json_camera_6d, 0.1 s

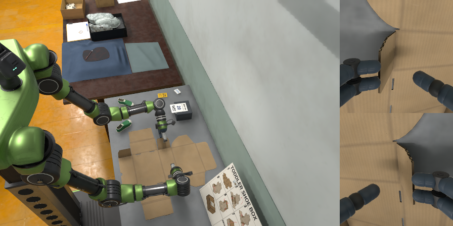R 25 373 1467, -9 38 92, 23 91 -35, 39, tips 0 -29 129, 12 27 129, -12 27 129. L -40 172 1630, 6 83 55, 24 52 -82, 38, tips 0 29 129, 12 -27 129, -12 -26 129. Base. Camera 1444, 3 -64 -77
{"right": {"position": [0.025, 0.373, 1.467], "rotation": [0.969, -0.177, 0.172, 0.228, 0.909, -0.348], "gripper": 0.039, "thumb": [0.000, -0.029, 0.129], "index": [0.012, 0.027, 0.129], "middle": [-0.012, 0.027, 0.129]}, "left": {"position": [-0.040, 0.172, 1.630], "rotation": [0.968, -0.179, 0.174, 0.244, 0.522, -0.818], "gripper": 0.038, "thumb": [0.000, 0.029, 0.129], "index": [0.012, -0.027, 0.129], "middle": [-0.012, -0.026, 0.129]}, "base": [0.000, 0.000, 0.000]}

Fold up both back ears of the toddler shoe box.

{"right": {"position": [0.015, 0.335, 1.483], "rotation": [0.969, -0.173, 0.176, 0.203, 0.964, -0.170], "gripper": 0.035, "thumb": [0.000, -0.030, 0.129], "index": [0.012, 0.024, 0.129], "middle": [-0.012, 0.022, 0.129]}, "left": {"position": [-0.030, 0.195, 1.596], "rotation": [0.968, -0.176, 0.179, 0.232, 0.359, -0.904], "gripper": 0.035, "thumb": [0.000, 0.030, 0.129], "index": [0.012, -0.022, 0.129], "middle": [-0.012, -0.024, 0.129]}, "base": [0.000, 0.000, 0.000]}
